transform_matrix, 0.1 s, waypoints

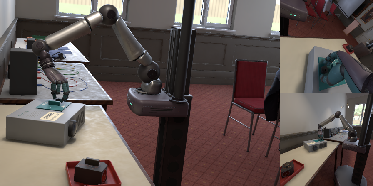R 498 165 121, 0 0 -100, -70 72 0, 38, tips 15 20 125, 24 73 125, 6 73 125, -10 40 66, -21 39 60. Camera 473 1743 539, -20 -95 -23, -98 19 9
matrix: -0.718 -0.697 0.003 0.498 -0.697 0.718 0.002 0.165 -0.004 0.000 -1.000 0.121; gripper: 0.038; thumb: 0.015 0.020 0.125; index: 0.024 0.073 0.125; middle: 0.006 0.073 0.125; ring: -0.010 0.040 0.066; little: -0.021 0.039 0.060

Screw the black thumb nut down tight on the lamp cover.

matrix: -0.624 -0.782 -0.001 0.498 -0.782 0.624 -0.002 0.166 0.002 -0.001 -1.000 0.118; gripper: 0.031; thumb: 0.015 0.025 0.125; index: 0.024 0.069 0.125; middle: 0.006 0.069 0.125; ring: -0.010 0.039 0.065
